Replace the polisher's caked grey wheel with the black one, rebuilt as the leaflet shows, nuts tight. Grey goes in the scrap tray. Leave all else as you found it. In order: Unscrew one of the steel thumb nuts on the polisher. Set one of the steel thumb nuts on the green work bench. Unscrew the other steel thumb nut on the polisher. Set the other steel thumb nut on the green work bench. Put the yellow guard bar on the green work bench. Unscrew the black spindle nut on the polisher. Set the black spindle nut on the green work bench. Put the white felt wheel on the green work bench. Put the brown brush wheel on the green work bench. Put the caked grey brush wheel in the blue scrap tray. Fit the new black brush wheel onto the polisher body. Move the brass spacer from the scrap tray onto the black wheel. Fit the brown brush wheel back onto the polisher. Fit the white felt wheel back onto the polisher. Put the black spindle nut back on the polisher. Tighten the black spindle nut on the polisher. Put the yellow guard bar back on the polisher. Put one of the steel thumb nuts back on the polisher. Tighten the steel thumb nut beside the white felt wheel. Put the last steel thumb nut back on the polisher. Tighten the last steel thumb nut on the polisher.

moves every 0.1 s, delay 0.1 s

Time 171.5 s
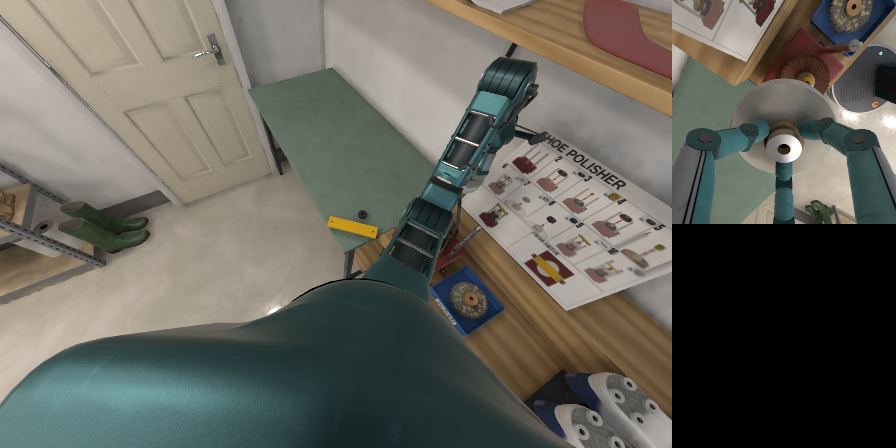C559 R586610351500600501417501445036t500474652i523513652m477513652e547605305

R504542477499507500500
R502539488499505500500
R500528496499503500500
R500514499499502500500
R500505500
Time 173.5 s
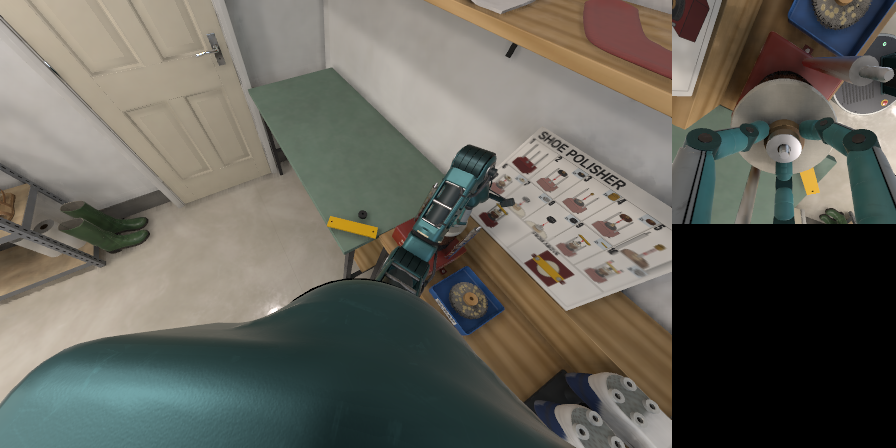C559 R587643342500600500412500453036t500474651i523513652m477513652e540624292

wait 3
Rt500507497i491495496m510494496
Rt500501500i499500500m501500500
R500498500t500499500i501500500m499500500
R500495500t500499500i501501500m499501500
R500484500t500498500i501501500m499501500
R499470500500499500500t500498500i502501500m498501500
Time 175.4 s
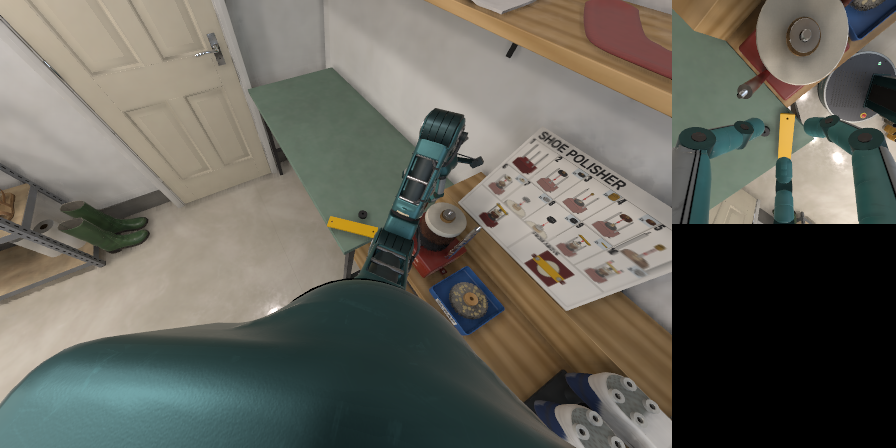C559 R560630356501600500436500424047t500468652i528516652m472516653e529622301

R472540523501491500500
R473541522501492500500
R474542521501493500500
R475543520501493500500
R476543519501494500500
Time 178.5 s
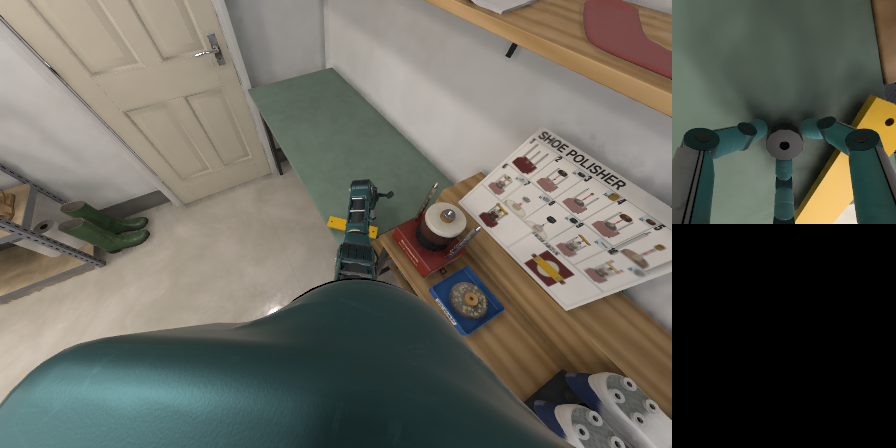C559 R529697379500600500456500410038t500472652i524514652m477513653e512628298

Rt500504500i496498500m505497500
Rt500506500i500500501m501500500
Rt500505498i494496498m507496497
Rt500510496i487492494m514492493
Rt500514493i481489490m520489489
hold
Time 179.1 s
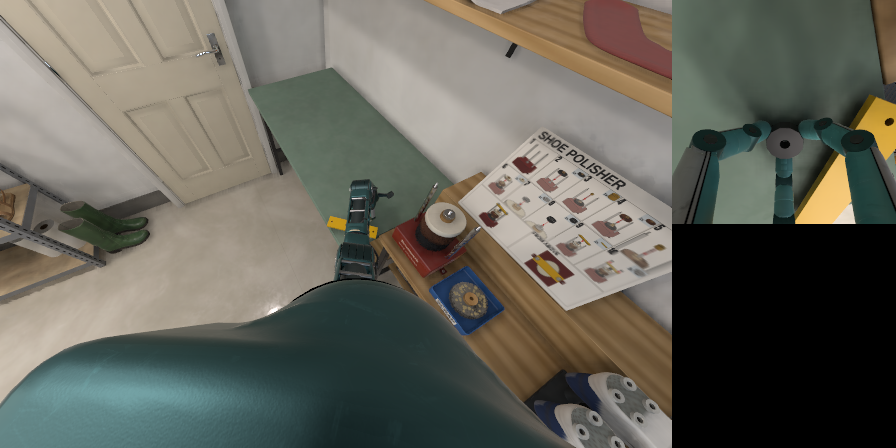C559 R529697379500600500456500410031t500476652i522512652m480511652e512628298

Rm518490491
hold
Rt500511496i485492493m515491493
Rt500509496i488493494m513493494
R500499500m513493494
R500496500m513493494e500497499
R500490500m513493494e500490500
R500482500e500483500
R500476500e500480499
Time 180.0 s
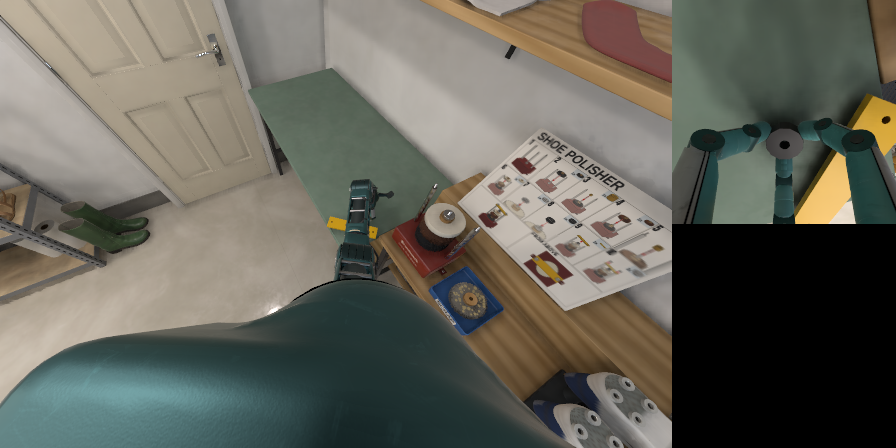C559 R529697379500600500456500410032t500476652i522513652m480512652e512629298

R500473499e500480499
R500475499e500479499
R500478500e500478500
R500480500e500478500
R500479501e500478500
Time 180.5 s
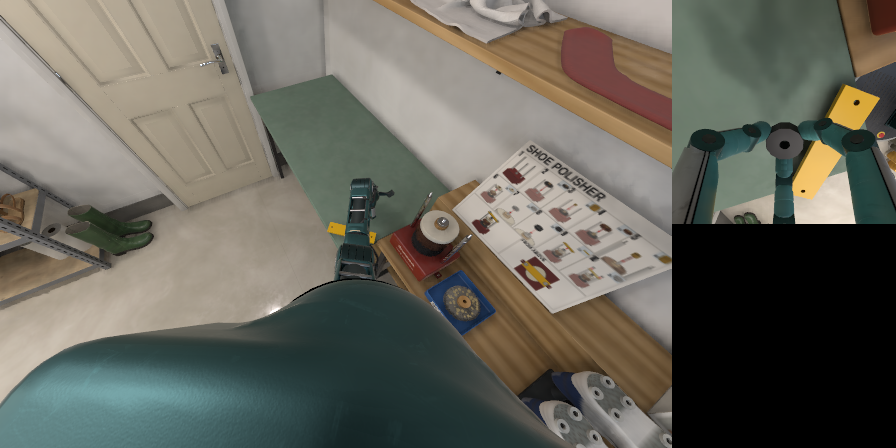C559 R529695379500600500456500410032t500476652i522513652m480512652e512628298

R500477500e500479500
R500478500e500479500
R500480500e500479500
R500480500e500479500
R500479500e500479500
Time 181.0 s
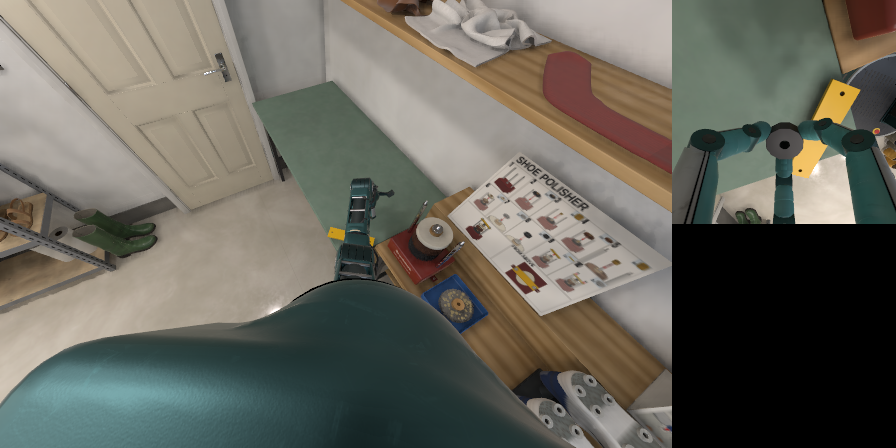C559 R529695379500600500456500410032t500476652i522513652m480512652e512628298

R500482500e500478500
R500489500e500481501
hold
hold
hold
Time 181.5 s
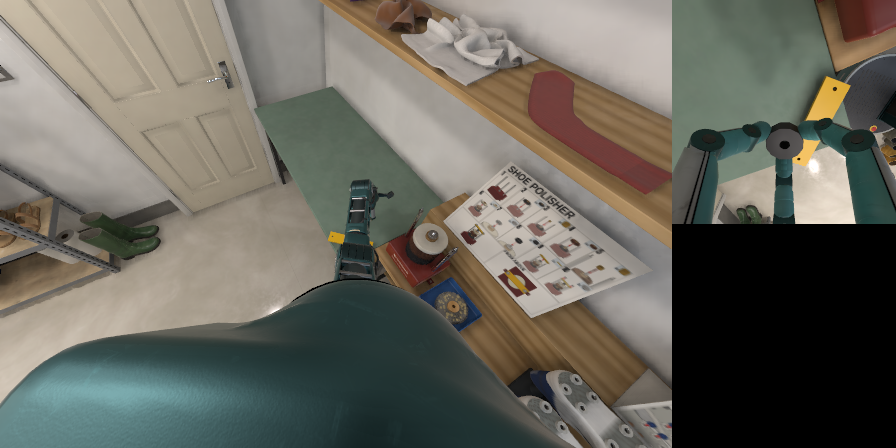C559 R529697379500600500456500410032t500476652i522513652m480512652e512629298

hold
hold
R500485498500503500500
R501471495500506500500
R504459489500509500500i486493494m514493493
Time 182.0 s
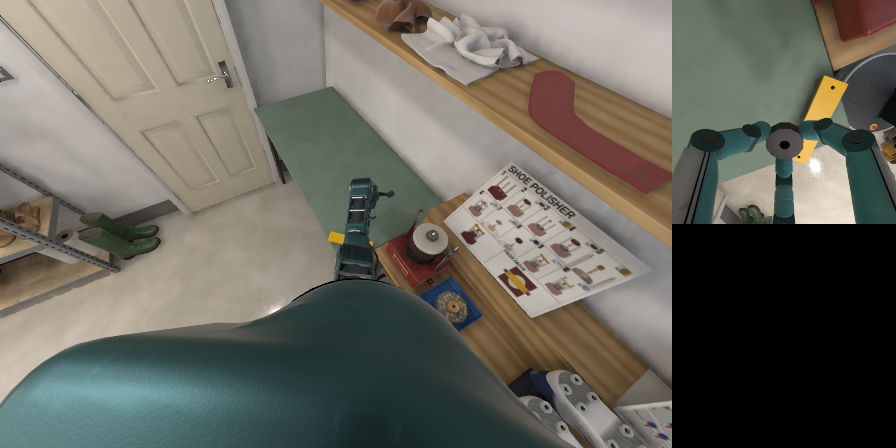C559 R529693378500600500453500411032t500476652i522513652m480512652e512629298

R507456481500510500500t500511495i485492493m516492492
R513457475500510500500t500513495i483491492m518491491
R519462470499510500500i482491492m519491491
R526468468499509500500i482491492m518491491
R532473467499509500500i482491492m518491491
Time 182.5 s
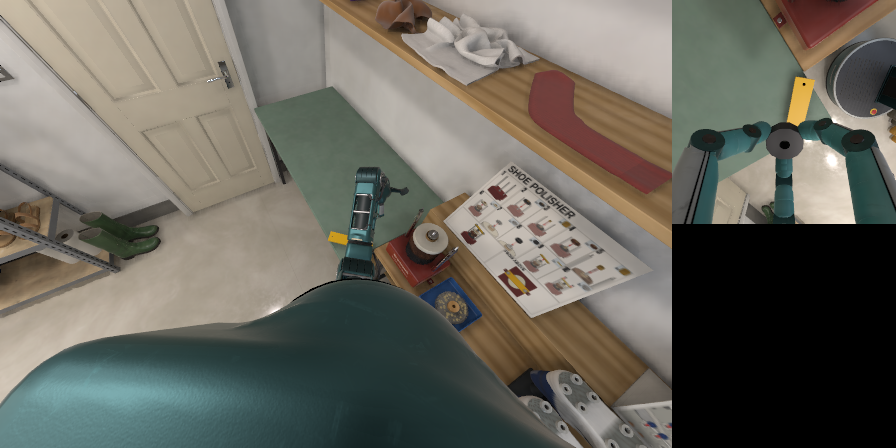C559 R537671365500600501438501422031t500476652i522512652m480511652e514635290

R537479468499508500500i482491492m519491491
R541483470499507500500i482491492m519491491
R544488473498506501500i482491492m519491491
R546491476499506500500t500509497i487494495m513494494
R548493479499505500500i487494495m513494494
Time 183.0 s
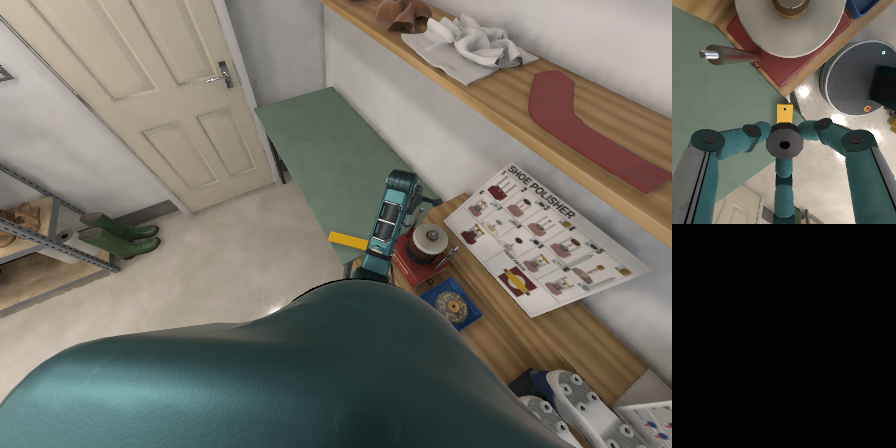C559 R558662351500600501428500430031t500476652i522513652m480511652e522636285

R549494481499504500500i487494494m513494494
R550494484500504500500i487494494m513494494
R549494487500503499500i487494494m513494494
R542498491500502499500i487494494m514494494
R531502496500502499500i487494494m514494494
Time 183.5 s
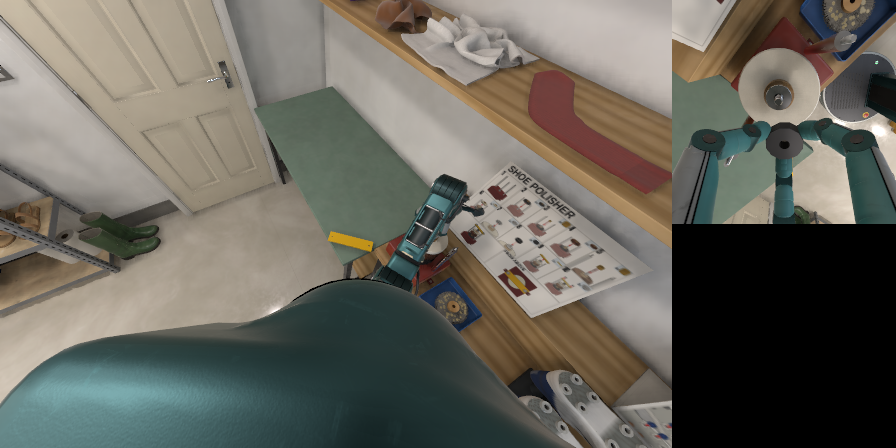C559 R583660343500600500424500435032t500476652i522513652m480512652e534632284

R515511498t500510496i486494494m514494494
R503516500i486494494m514494494
R498513500t500509496i487494495m514494494
Ri487494495m514494494
R500500500i487494494m514494494
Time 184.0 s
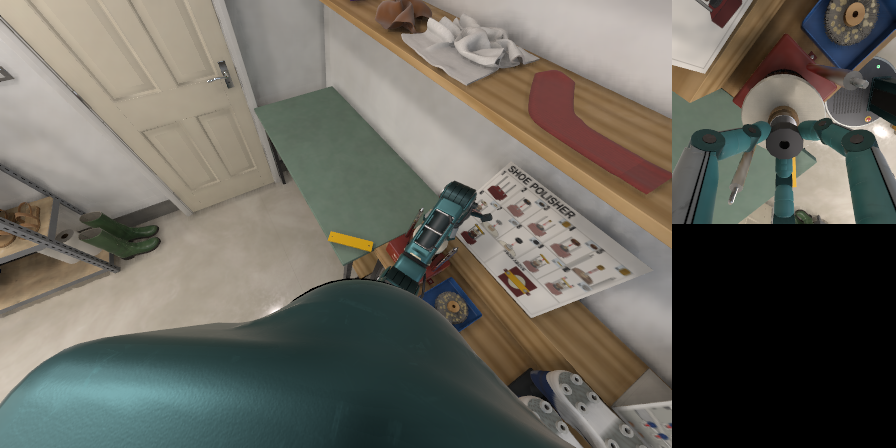C559 R587665342500600500424500436032t500476652i522513652m480511652e535632283

Ri487494494m514494494
Ri487494494m514495494
R499503500i487494494m514495494
R499506501i487494494m514495494
R499508501i487494495m514495494
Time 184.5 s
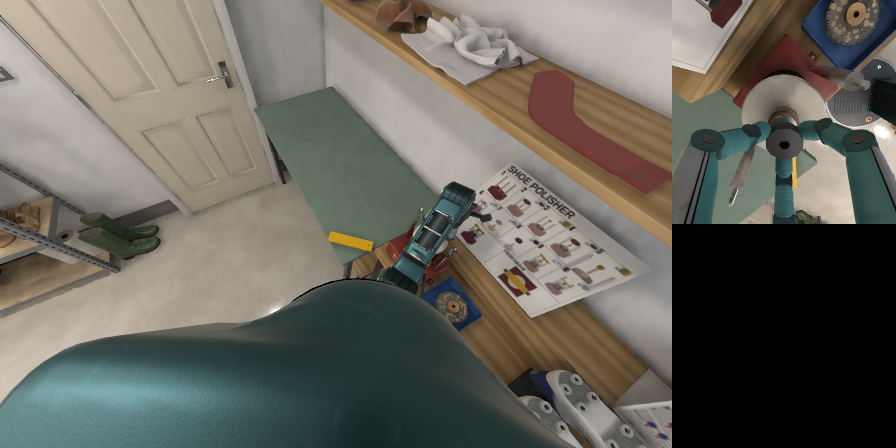C559 R587666342500600500424500436032t500476652i522513652m480512652e535633283

R499507501500504500500i487494495m514495494
R500505500500523501500i487494495m514495494
R500502500500543501500i487494494m514495494
R500501500500555500500i487494494m514495494
R500501500499557500500t500511496i485493494m516494493
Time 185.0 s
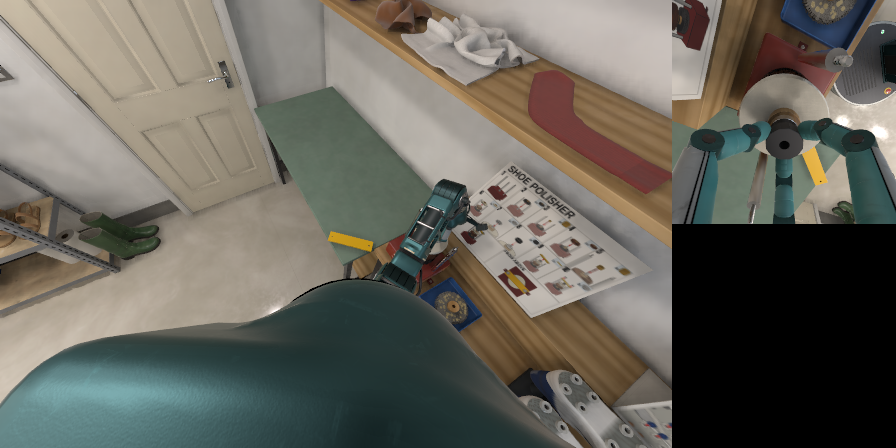C559 R587668343499600501402499481032t500476652i522512652m480512652e534631287

R499500500499558500500t500512495i484492493m517493492
R499500500500558500500t500513495i482492492m519492491
R499501500500557500500i482492492m519492491
R499500500499553500500i482492492m519492491
R499498500499534500500i482492492m519492491
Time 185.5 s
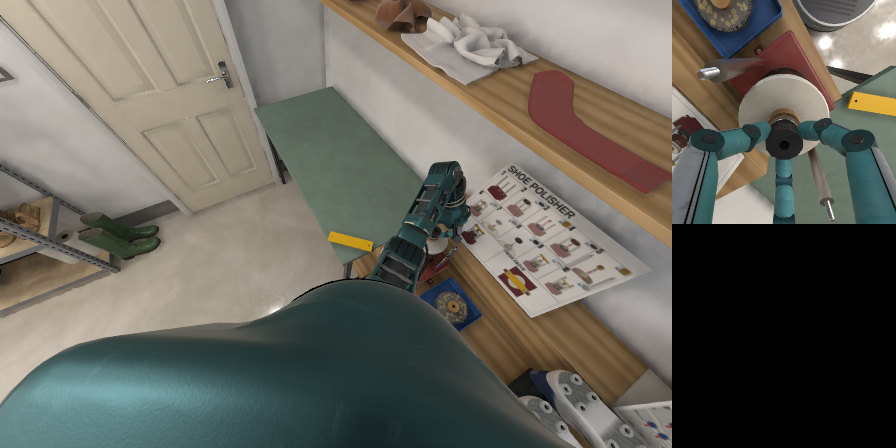C559 R587668343500600501432500573031t500476652i521512652m480512652e539618300

R499496500500514500500i482492492m519492491
R499495500i482492492m519492491
Ri482492492m519492491
R499496500i482492492m519492491
Ri482492491m519491490
Rt500510496i486494494m515493493
R500497500t500503499i495498498m505498498
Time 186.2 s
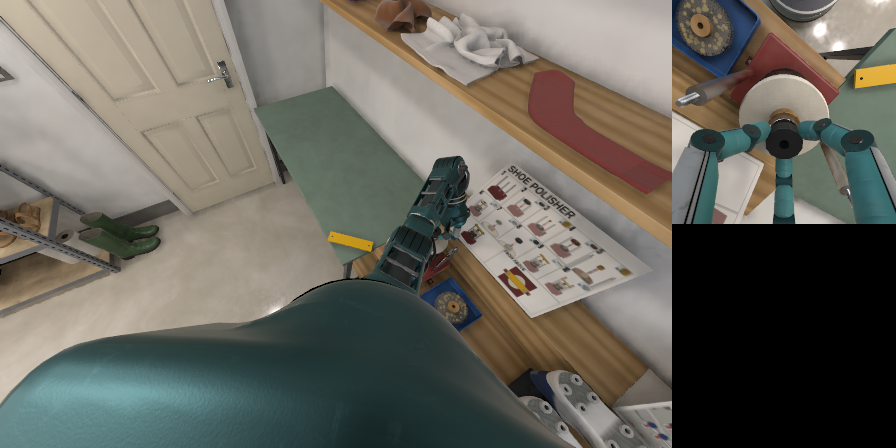C560 R586668342500600500442500581032t500476652i521512652m480512652e540616301

R500498499t500499500i501500500m499500500
R500497499t500499500m499501500
R500495499500498500500t500498500i501501500m499501500
R500490500500492500500t500498500i502501500m499501500
R500487500500487500500t500498500
R500490499500489500500m499501500
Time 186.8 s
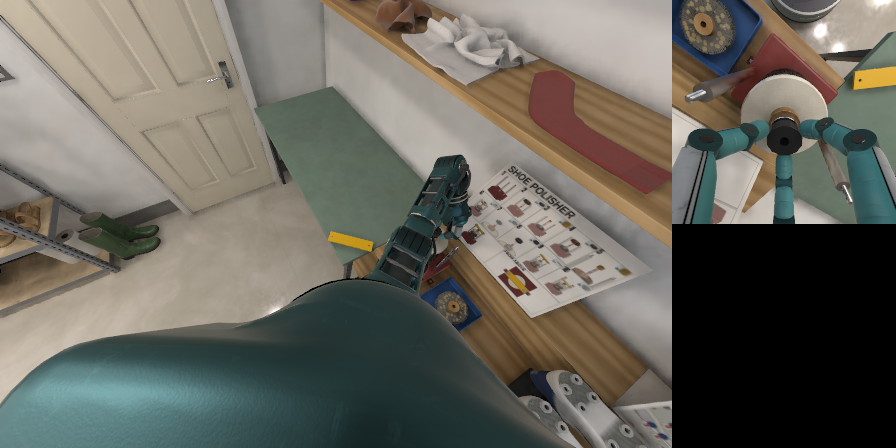C559 R587665342500600501436500577038t500473653i524514652m477513653e540617300

Rm498501500
Rt500499500
hold
hold
hold
R503500500499492500500t500505500i496498500m505497500
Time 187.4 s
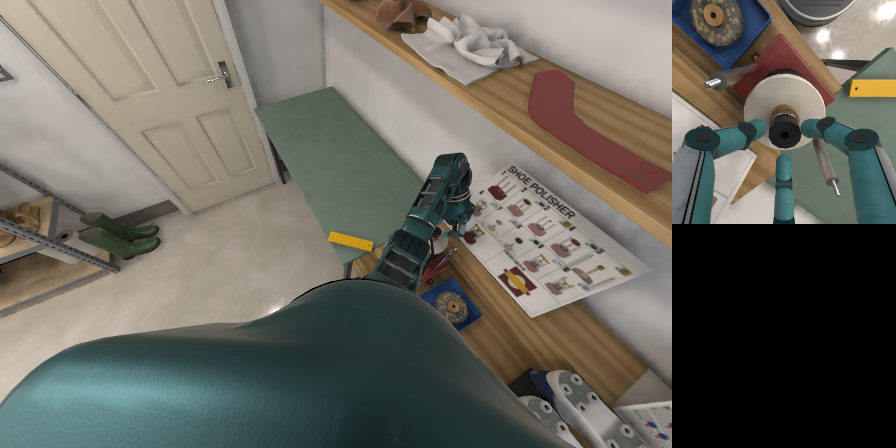C559 R587663342500600501431500572041t500471653i525514652m475514653e540618300

R507500500499485500500
R509500499500482500500t500505500i496498500m505497500
R508500499500481500500t500505500i496498500m505497499
R508500499500481500500t500505500i496498500m505497500
R508500499500481500500t500505500i496498500m505497500
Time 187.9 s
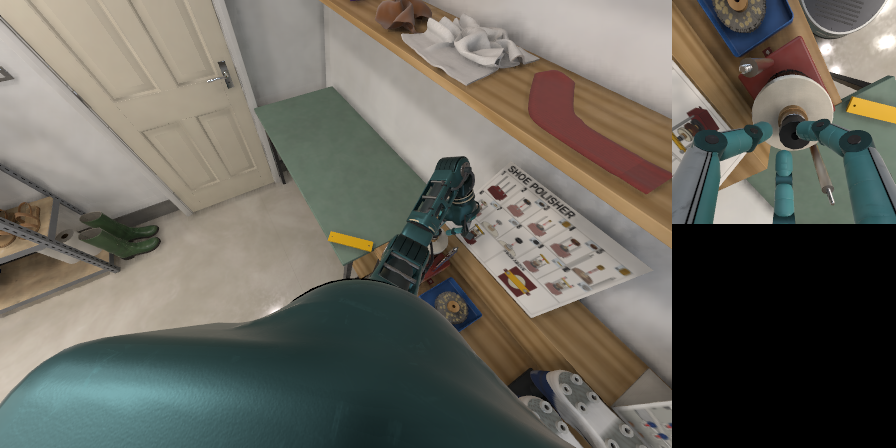C559 R591663342500600499412500547025t500479653i519511652m483510653e540620297

R509500499501481500500t500505500i496497500m505497500
R508500499501481500500t500505500i496497500m505497500
R508500499500482500500t500505500i496497500m505497500
R508501499500483500500t500505500i495497500m505497500
R504506500500489500500t500505500i495497500m505497500
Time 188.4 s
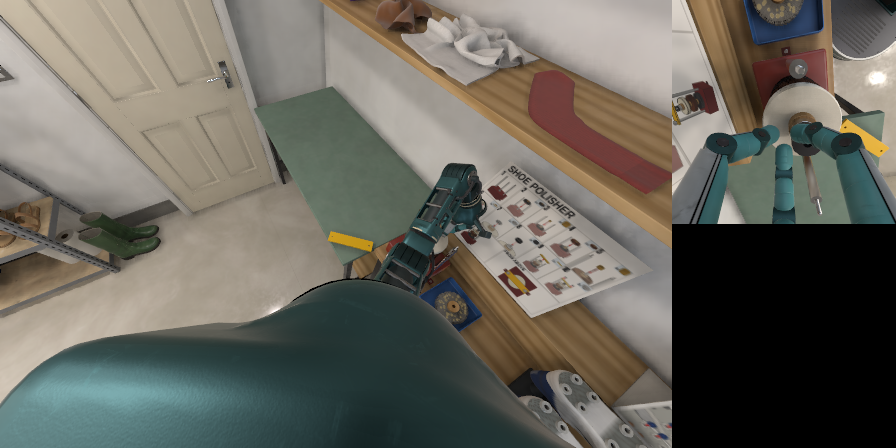C559 R595664342499600499401500516010t500487653i513508653m490506653e540623293

R499509500t500505500i495497500m505497500
R497507501t500505500i495497500m505497500
R498503501t500505500i495497500m504498499
Ri495497500
Rt500505498i494497497m507496496
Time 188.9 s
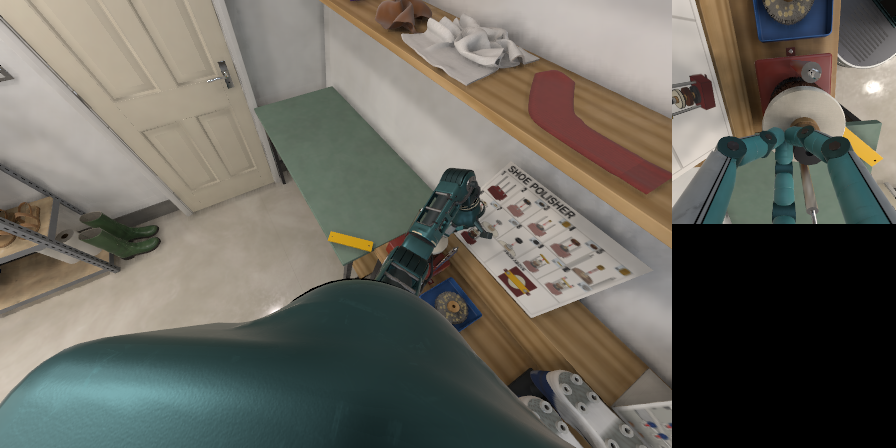C559 R595666342500600500401500512000t500492654i508504654m493504654e540624292

Rt500506497i494497496
R497500500
R494501499501500500500m507496496
R492501493i494497497
R490501487500499500500
R485501485
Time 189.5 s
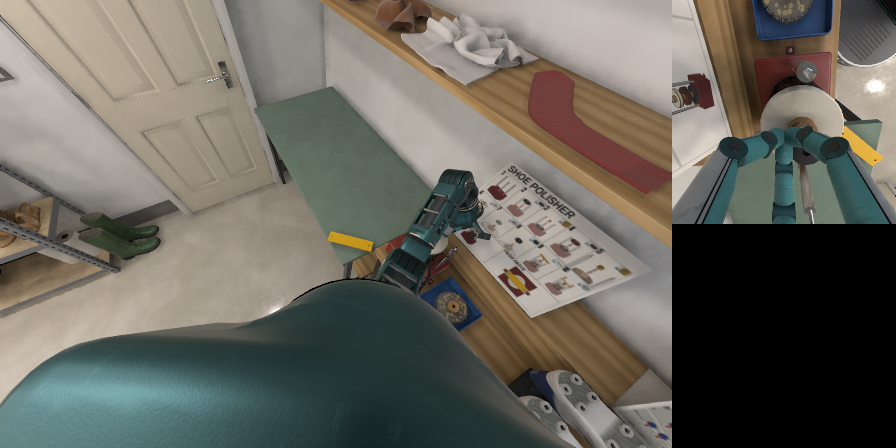C559 R593666340501600501401500513000t500493653i507504653m494504653e537627290

R478502488t500505497
R473503495m505497497
R473504503t500505497
R478505511m503498498
R484503517i494497497
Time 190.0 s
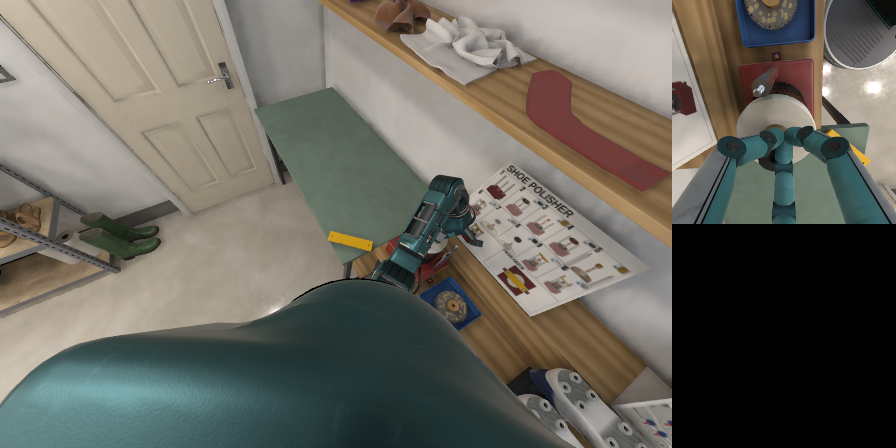C559 R584666337500600500401500512000t500492653i508504653m495503652e533632288

R491503520
R497501523t500508496i490494494m510494494
R505500525t500510494i485491490m516491490
R512500525t500510495
R518502519t500510495i485491490
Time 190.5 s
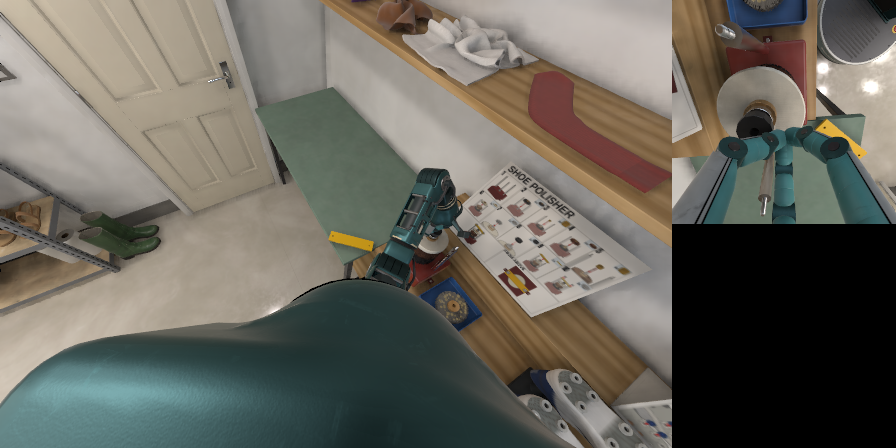C559 R581666345500600500401500512000t500495651i507504653m493504653e534627294

R523502512
R524500502t500511494m516491490
R521499496t500505498i493496496m508495496
R521500487t500503498i496498498m506497497
R519503482
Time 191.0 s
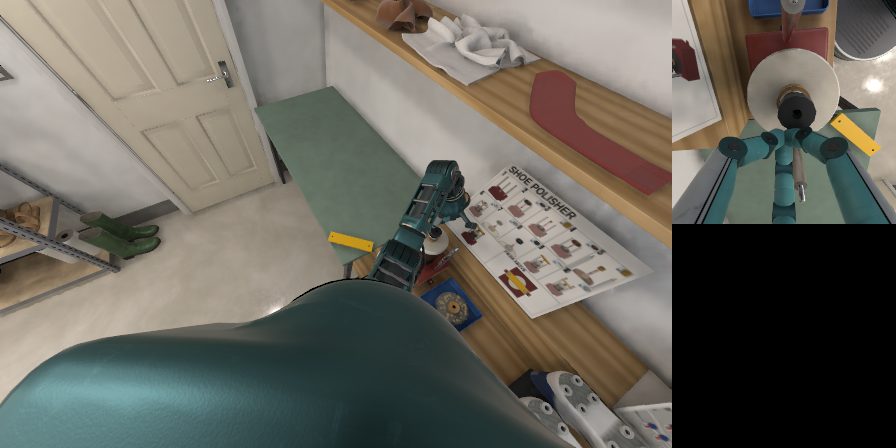C560 R589666349500600501401500512000t500493653i505503652m493504654e538622295

R513504477
R506505475i498499498m506496496
R496504475t500504497
R489502480t500503498
R484501486m505497497
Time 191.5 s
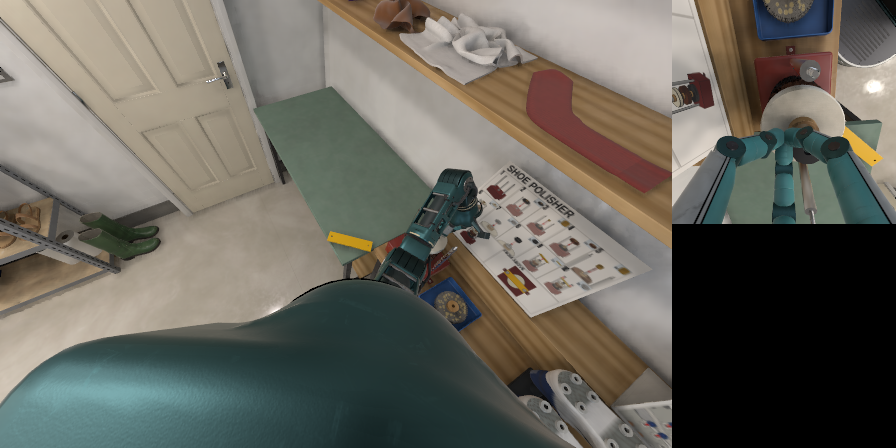C559 R593667341500600501401500512000t500492652i507504652m494504653e537626291

R479503491
R476503497m503498498
R475504503t500503498i496497498m502499499
R478504511
R483503517m501499499
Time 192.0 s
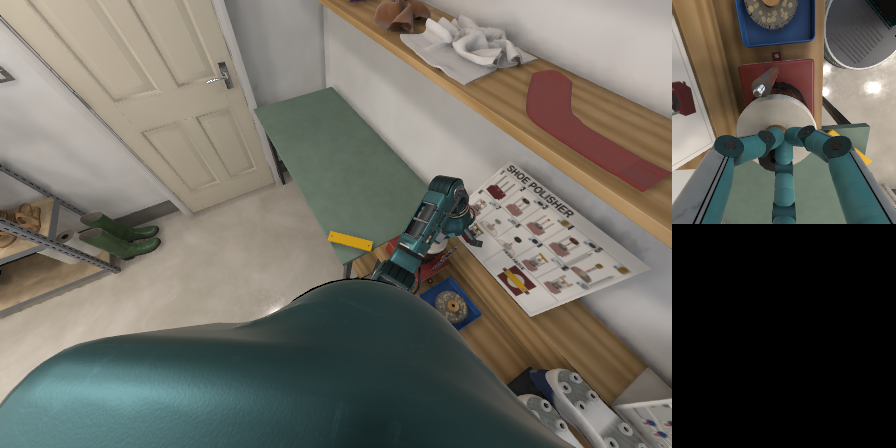C559 R584666337500600500401500512000t500491652i508505653m496503651e532632288

R491502520t500503498
R497501523t500507497i491495495m508495495
R505500525t500509496i486492491m514492491
R512500524t500509496i485492491m515491491
R518502518t500509496m516491491
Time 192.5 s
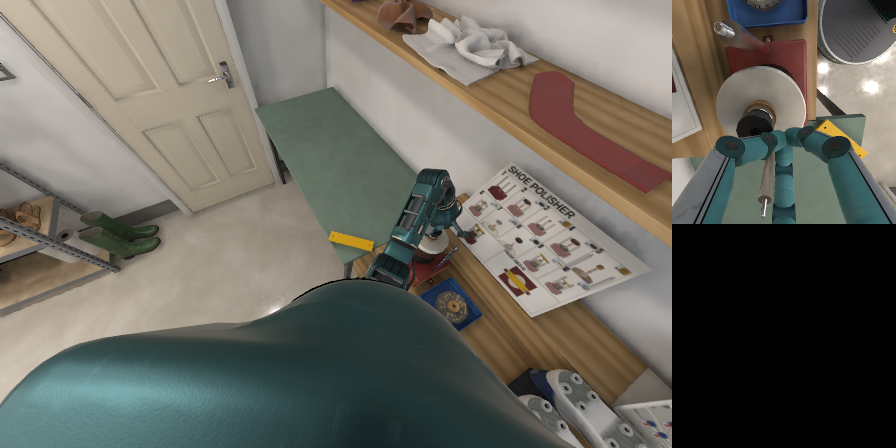C559 R581667345500600500401500512000t500495650i507504652m493504652e533627294

R522501512t500509496
R524500502i485492491
R522499496t500504498i493496496m508495496
R521499489t500508496i490494494m512493493
R519501482t500512494i487492491m516491489
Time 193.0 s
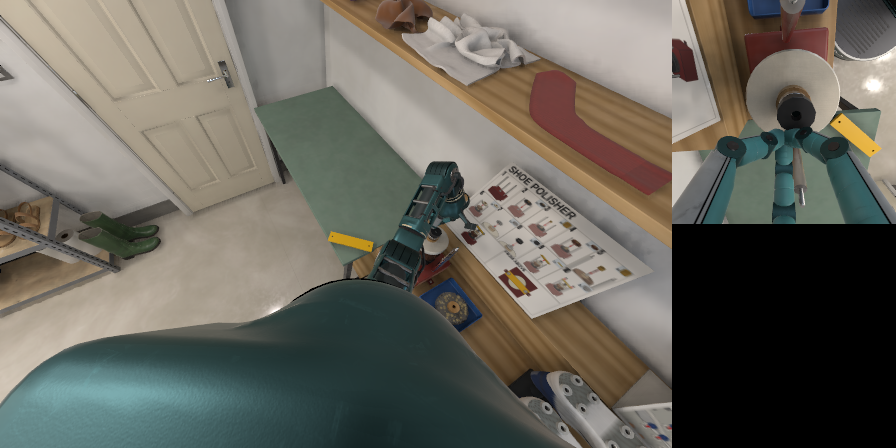C560 R588667349499600501401499511000t500493652i506503652m494504653e537623295

R513502477
R506504474
R496503475
R489502481t500513494i486492492m517490490
R484501487t500506498i493496497m508495496
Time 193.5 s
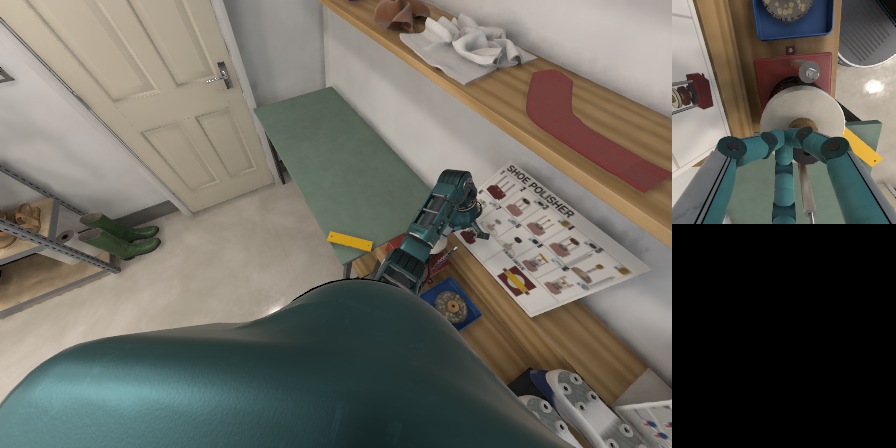C559 R593667340500600501401500512000t500493652i506504652m494503653e537627290

R479503491t500504498i496498498m505497497
R475504497
R475504503t500504498
R478504511t500504497m503498498
R483503518m503498498
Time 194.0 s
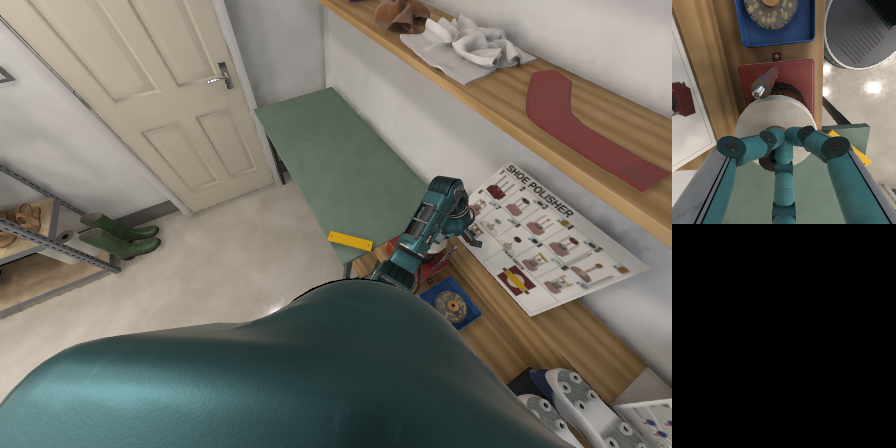C559 R584667337500600500401500512000t500492653i508505653m495503652e532632288

R491503520i495497497m503498498
R497501522t500507497i490494494m510495494
R505500525t500510495i485492490m515491490
R512500524m516491490
R518502519
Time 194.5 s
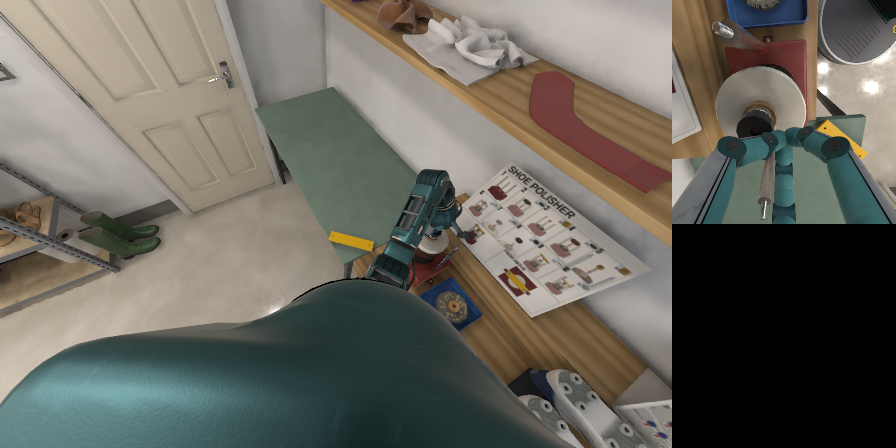C559 R581667345500600500401500512000t500495651i507504652m493504653e533628294

R522501512t500509496i485491491m516491490
R524500503t500510495m516491490
R522499496t500505498i493496496m508495496
R521500488t500503499i496498498m506497498
R519503482i497498498m506497497
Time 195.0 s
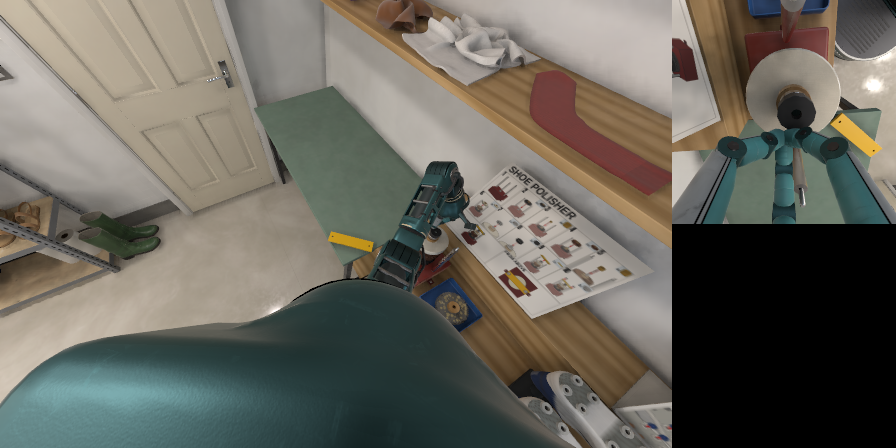C560 R589667349500600501401500512000t500493652i506503652m493504653e538622295

R513504477t500503498
R506504474i498499498
R496503476
R491502481t500503498
R493500488m505497497
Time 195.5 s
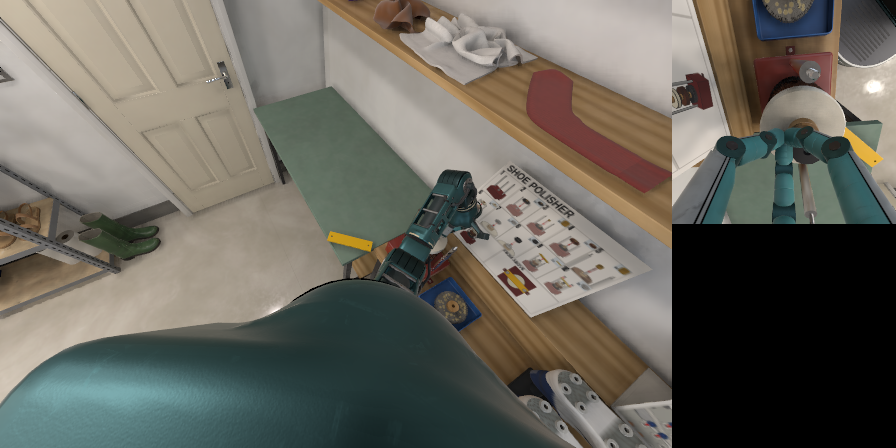C559 R593667340500600501401500512000t500493652i507504652m494504653e537627290

R496499493i496498498
R498495498t500503498
R498492501t500502498
R498492502
hold
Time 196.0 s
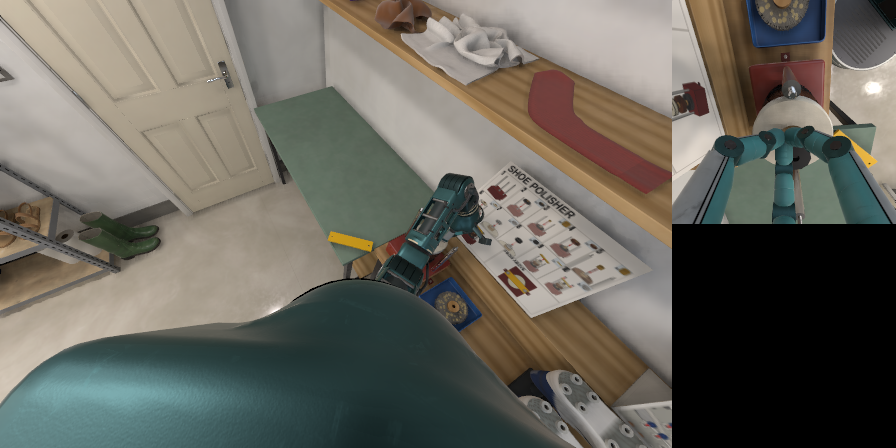C559 R592665338500600500401500512000t500492651i507504652m494504653e537628289

R501499499
hold
R501500500t500502499m504498497
R499500502500496500500t500495501i502501500m498501499
R497500503500492500500t500483501i513508501m486508500
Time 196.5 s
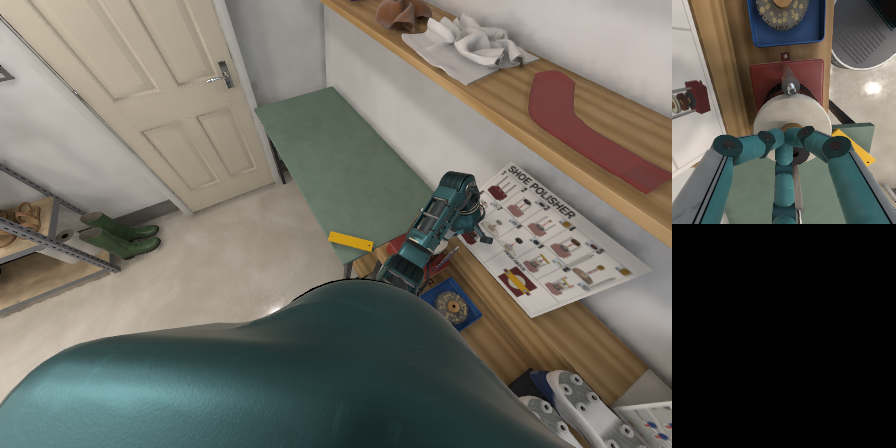C559 R592664337500600500401500511000t500492651i507504652m493504653e537628289

R496500503500490500500t500476501i520512501m479512501
R496500503500489500500m481511500
R496501503500489500500i511506500
R496501504500489500500
R496500504500489500500t500500499m499501500
